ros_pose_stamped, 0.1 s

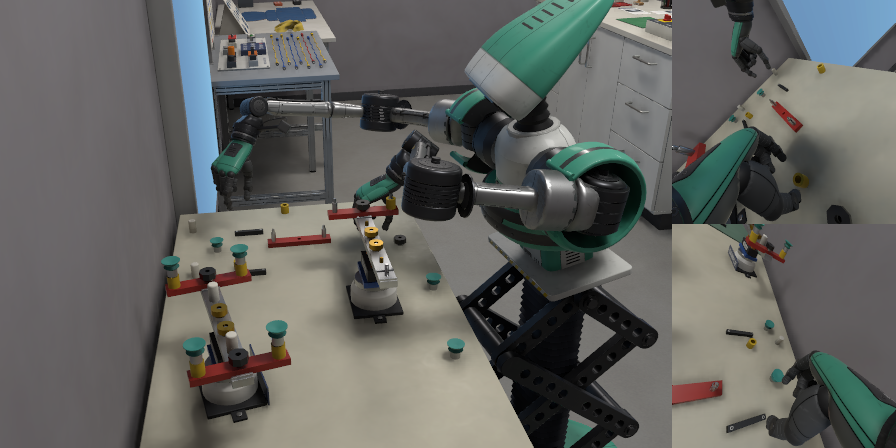R 621 -348 104, 0 0 -100, 73 68 0, 31, tips 15 15 124, 15 78 125, 6 44 74, -10 40 66, -21 39 59. L 336 -199 63, 0 0 -100, -94 34 0, 27, tips 16 -18 124, 15 -76 125, 6 -44 74, -10 -41 66, -22 -39 59. Base. Camera 788 1196 786, -23 -87 -44, -96 27 -3
right_pose: {position: {x: 0.6214, y: -0.3482, z: 0.1040}, orientation: {x: 0.401, y: 0.916, z: -0.001, w: 0.000}}
right_gripper: {position: 0.0310}
right_thumb: {thumb_x: 0.0153, thumb_y: 0.0151, thumb_z: 0.1242}
right_index: {index_x: 0.0150, index_y: 0.0784, index_z: 0.1253}
right_middle: {middle_x: 0.0059, middle_y: 0.0437, middle_z: 0.0743}
right_ring: {ring_x: -0.0101, ring_y: 0.0404, ring_z: 0.0660}
right_little: {little_x: -0.0213, little_y: 0.0392, little_z: 0.0595}
left_pose: {position: {x: 0.3363, y: -0.1986, z: 0.0633}, orientation: {x: 0.574, y: -0.819, z: 0.001, w: 0.002}}
left_gripper: {position: 0.0272}
left_thumb: {thumb_x: 0.0156, thumb_y: -0.0176, thumb_z: 0.1240}
left_index: {index_x: 0.0150, index_y: -0.0760, index_z: 0.1254}
left_middle: {middle_x: 0.0060, middle_y: -0.0437, middle_z: 0.0743}
left_ring: {ring_x: -0.0100, ring_y: -0.0405, ring_z: 0.0656}
left_little: {little_x: -0.0215, little_y: -0.0394, little_z: 0.0594}
base: {forward: 0.0000, left: 0.0000, turn_left: 0.000}

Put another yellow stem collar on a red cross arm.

right_pose: {position: {x: 0.6220, y: -0.3477, z: 0.1045}, orientation: {x: 0.400, y: 0.916, z: -0.001, w: 0.001}}
right_gripper: {position: 0.0306}
right_thumb: {thumb_x: 0.0154, thumb_y: 0.0157, thumb_z: 0.1241}
right_index: {index_x: 0.0150, index_y: 0.0783, index_z: 0.1253}
right_middle: {middle_x: 0.0059, middle_y: 0.0438, middle_z: 0.0745}
right_ring: {ring_x: -0.0101, ring_y: 0.0405, ring_z: 0.0659}
right_little: {little_x: -0.0211, little_y: 0.0393, little_z: 0.0595}
left_pose: {position: {x: 0.3370, y: -0.1976, z: 0.0617}, orientation: {x: 0.575, y: -0.818, z: 0.002, w: 0.001}}
left_gripper: {position: 0.0275}
left_thumb: {thumb_x: 0.0154, thumb_y: -0.0169, thumb_z: 0.1242}
left_index: {index_x: 0.0149, index_y: -0.0762, index_z: 0.1250}
left_middle: {middle_x: 0.0060, middle_y: -0.0439, middle_z: 0.0745}
left_little: {little_x: -0.0214, little_y: -0.0391, little_z: 0.0594}
base: {forward: 0.0002, left: -0.0001, turn_left: 0.000}
